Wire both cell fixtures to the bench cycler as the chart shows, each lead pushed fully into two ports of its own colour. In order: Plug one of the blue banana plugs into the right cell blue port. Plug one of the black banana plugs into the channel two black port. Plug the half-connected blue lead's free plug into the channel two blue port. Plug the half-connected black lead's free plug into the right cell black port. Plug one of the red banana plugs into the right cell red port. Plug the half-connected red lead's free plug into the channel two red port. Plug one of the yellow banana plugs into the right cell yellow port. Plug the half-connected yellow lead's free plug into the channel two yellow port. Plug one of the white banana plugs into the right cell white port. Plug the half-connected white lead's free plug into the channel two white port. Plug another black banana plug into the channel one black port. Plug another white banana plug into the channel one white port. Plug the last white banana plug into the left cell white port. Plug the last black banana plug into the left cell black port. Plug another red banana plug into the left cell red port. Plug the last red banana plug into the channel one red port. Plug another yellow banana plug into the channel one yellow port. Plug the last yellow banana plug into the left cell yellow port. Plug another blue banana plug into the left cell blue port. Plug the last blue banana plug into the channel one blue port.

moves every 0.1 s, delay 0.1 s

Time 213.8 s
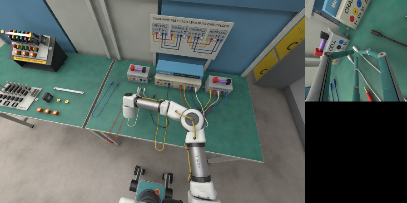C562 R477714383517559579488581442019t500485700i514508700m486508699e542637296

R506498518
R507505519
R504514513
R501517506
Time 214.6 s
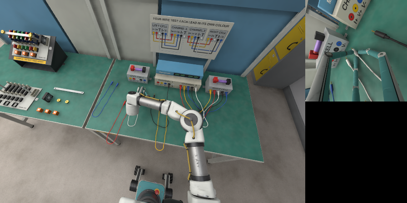C562 R479719389516558580489581443017t500485700i514506699m487506699e542641297

hold
Ri500503501
Rt500503500i497502501m501502501
Rt500505500i495500501m503500501
Ri496500500m504500501
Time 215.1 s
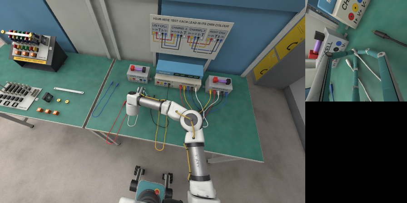C562 R479719390516558580489581443015t500485700i513505699m487505699e542642297

Rt500503499i496500499m503501500
Rt500501500i499502500m502502500
Ri499502500m502502500
hold
Ri499503501m503503501
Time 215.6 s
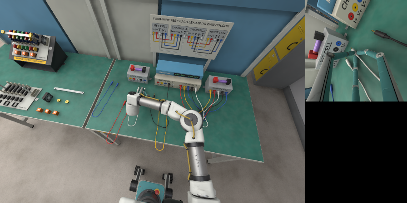C562 R479719390516558580489581443008t500490700i509503699m490503699e542642297

hold
hold
Ri498503500m503504500
R500500499
R500499499i498504500
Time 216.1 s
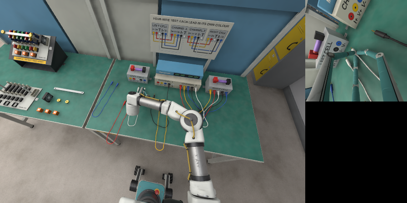C562 R479719390516558580489581443008t500490700i509504700m491504700e543642297

R500498499m503504499
R499496499
R499494499
R499490499
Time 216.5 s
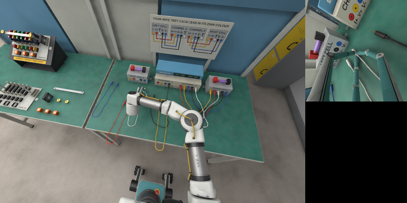C562 R479719389516559580489581443009t500490700i509506700m491506700e543641297

R499484499m503501499
R499480499i497499499m503500499
R499484499m503499499
Ri497498498m503498499
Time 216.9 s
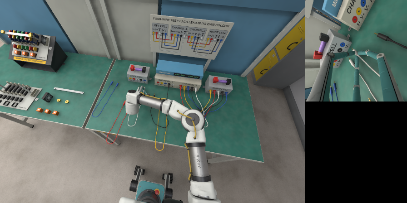C562 R479714389516559580489581443010t500490700i509508700m492508700e543639297

Ri497497498
Rm503497499
Ri497498499
hold
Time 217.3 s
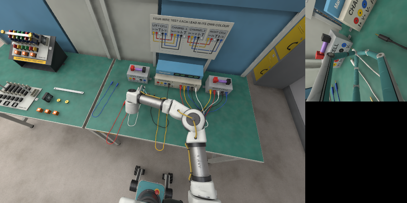C562 R479713389516559579489581442008t500490700i509506699m491506700e544638296

hold
hold
R502486501t500504499i496498499m504497499
R506475503i497498499
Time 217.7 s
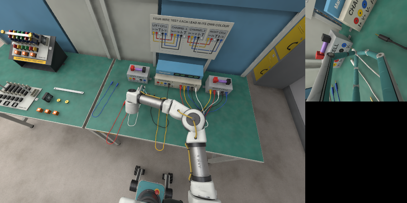C562 R479713389516559580489581443008t500490700i509505699m491505699e544638296

R519471501e519482496
R532479497
R547488493501500500500
R556494490502499500500i496499499
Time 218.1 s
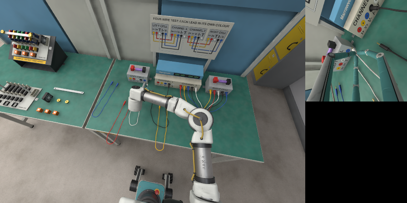C562 R484705390516558580489581443005t500492699i509505699m492504700e549633295

R561497487
R562498486502499499500m504499499e556491484
R562498487t500501499m504499498e554491481
R561498487e552493479
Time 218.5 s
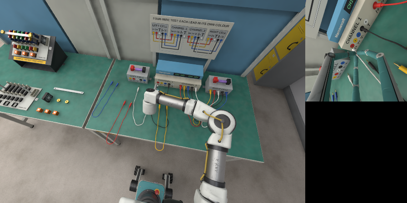C562 R507704386515556581490583445005t500493699i509505699m492504700e568629291

R560499488501500500500e552497477
R557500490e549499476
R544505496501500499500e535504483
R528510503e519508492
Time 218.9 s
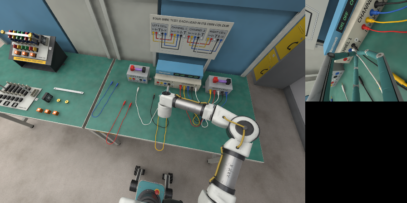C562 R525703383515555582490583446005t500493699i509505699m492504699e586627284

R513517510e505512501
R506519514
R501513510
hold
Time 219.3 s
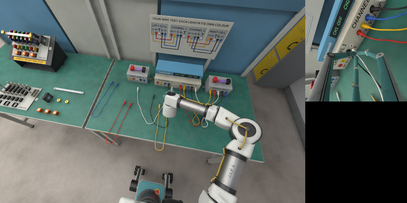C562 R532709387515555582491584446005t500493699i509505699m492504699e589630283

R499500501501500500500
hold
hold
R501499500501499500500t500500501m504500499
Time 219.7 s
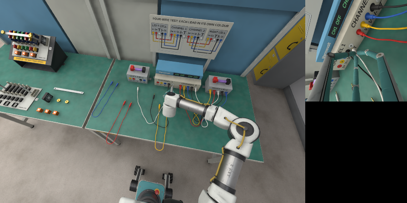C562 R533710387515554583491584447005t500493699i509505699m492504699e589631283

R503499500502498500500i496499498
R504500502
R502499504m504499499
R501499506t500500499
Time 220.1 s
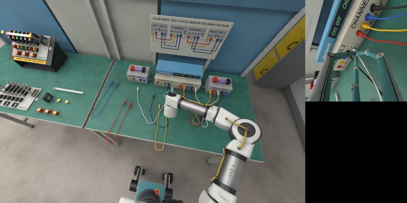C562 R534710388514553584491585448005t500492700i509505699m492505699e590632283

R500498507
Rt500501499i497499499m503498499
hold
hold
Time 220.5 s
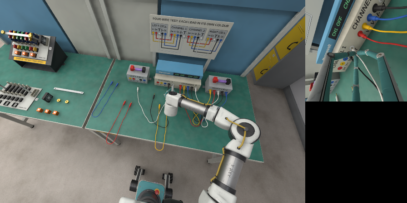C562 R534710390514553584491585448005t500492699i509505699m492504699e590632283

hold
hold
R500498503t500503500i495497499m506498498
R501496507499501500500t500509497i487493495m514493494
R501496509t500515493i478488490m522488489
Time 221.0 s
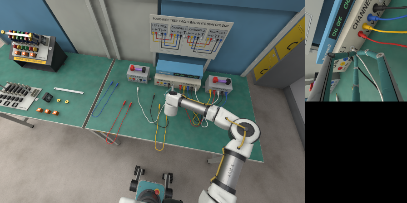C562 R534710391514553584491585448004t500494699i509505699m492505699e590632283

R502496510499501500500t500513494i479488490m521488490
R503497510499501500500t500504498i486492494m514492494
R503497510t500503500i487493495m513492495
R503497510t500504499i486492494m514491494e495500503
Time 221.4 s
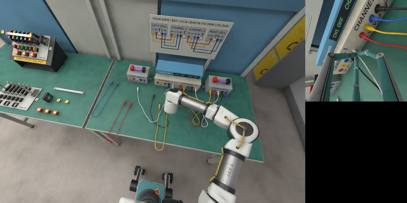C562 R535709393514555583491584446000t500499695i508505699m493505699e589632284

R503498511i485491494m515490494
Rt500497502i492493497m508493497
hold
R502498506i493494497m508494497
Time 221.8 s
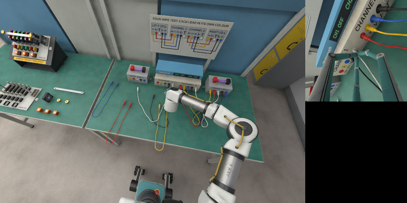C562 R535709395514555582490583446001t500500696i508506699m492506699e588632284

hold
Rt500501499m507494497
hold
R501499502m507493498
R500500499t500501500i494493498
R499500497
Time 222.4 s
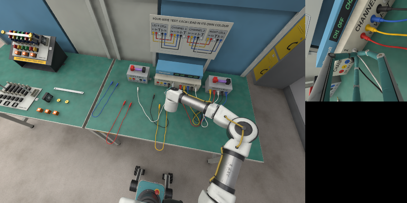C562 R535709395514555582490583446003t500497697i508506699m492506699e588632284

R499501495
Rt500503499i494496498m507496497
R499500497i494498498
hold
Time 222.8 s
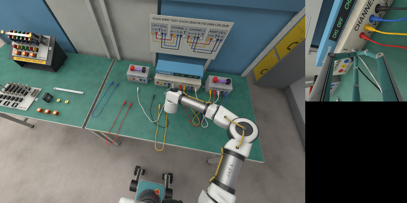C562 R535710393514554583490584446001t500496697i508503699m492503699e589632284

Rt500502499i493497497m508497497
hold
Rt500502500
R499499498t500499500i496500499m504499498
R499498497t500494501i502503500m498502500
R499496496t500490502i506505501m494505501
R498492495i506505501
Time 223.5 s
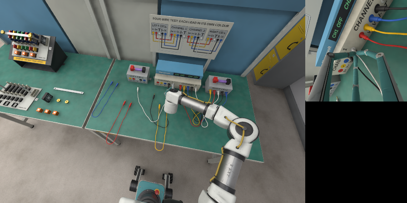C562 R535710392515555583491584446005t500491698i508504698m491503699e589632283

R497482489i504503501m496504501
R496473481500499500500m499501500
R496468469499492500500e523478478
R498469459497485500500e535477467
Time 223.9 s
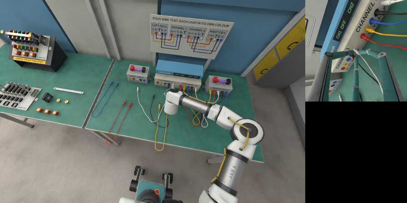C562 R534704388514555583491584446018t500485700i513508699m487508700e591629282

R500472451496479500500e547480456
R500475451496478500500e546484454
R499482464497484500500
R498490481
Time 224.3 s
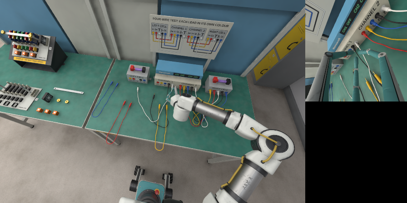C562 R533696375498557582502582443018t500485700i513508699m487508699e604621269

hold
hold
hold
hold
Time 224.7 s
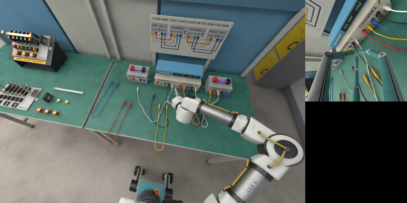C562 R532694370492558581506581442018t500485700i513508699m487508699e607620265

hold
hold
R500499500
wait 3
B500501500
B500507500
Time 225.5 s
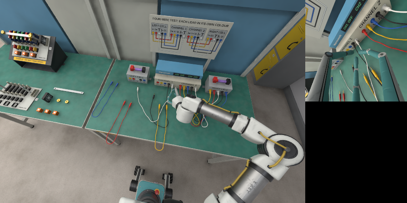C562 R533694371492559581506581442018t500485700i513508699m487508699e608620265

B501518501
B501532501
B502544501
B502554501
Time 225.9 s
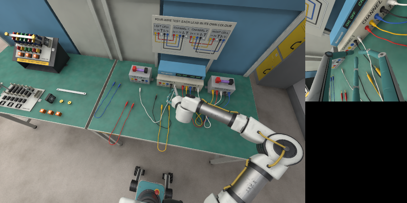C562 R530694371492558581505581442018t500485700i513508699m487508699e605620265

B502561502
B502566502
B502567502
B502566502
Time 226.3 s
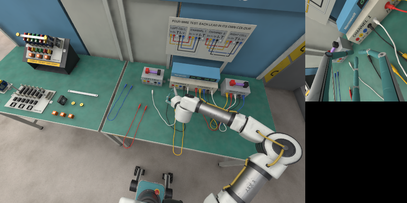C562 R531694371492559581506581442018t500485700i513508699m487508699e608619266

B502562502
B502556502
B502547502
B502536502
